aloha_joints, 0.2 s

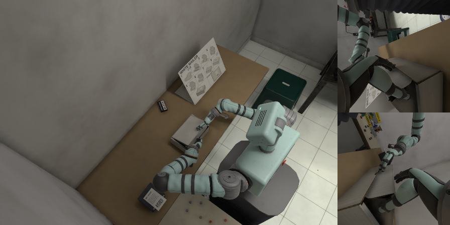R joints 16 26 -18 112 95 -71 -52, 421 -60 113, 39 43 -81, -10 90 43, 77, tips 13 -5 105, 17 85 105, 4 83 105. L joints 79 58 -108 126 -1 -28 30, 393 64 92, 70 -19 -69, 34 94 8, 72, tips 16 5 104, 18 -79 106, 4 -80 105. Torso joints 286. Base. Camera 14 586 1542, 38 -35 -86, -74 -66 -6
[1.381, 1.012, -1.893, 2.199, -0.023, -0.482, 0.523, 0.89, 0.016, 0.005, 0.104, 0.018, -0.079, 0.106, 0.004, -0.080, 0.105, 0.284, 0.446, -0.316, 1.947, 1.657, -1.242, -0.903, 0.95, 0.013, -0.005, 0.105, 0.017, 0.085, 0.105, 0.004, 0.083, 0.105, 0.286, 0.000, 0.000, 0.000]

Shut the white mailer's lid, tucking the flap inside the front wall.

[1.389, 1.004, -1.896, 2.196, -0.013, -0.491, 0.524, 0.71, 0.013, -0.003, 0.105, 0.018, -0.078, 0.106, 0.004, -0.079, 0.106, 0.284, 0.443, -0.319, 1.949, 1.650, -1.242, -0.902, 0.76, 0.014, 0.002, 0.106, 0.019, 0.081, 0.106, 0.004, 0.083, 0.105, 0.286, 0.000, 0.000, 0.000]
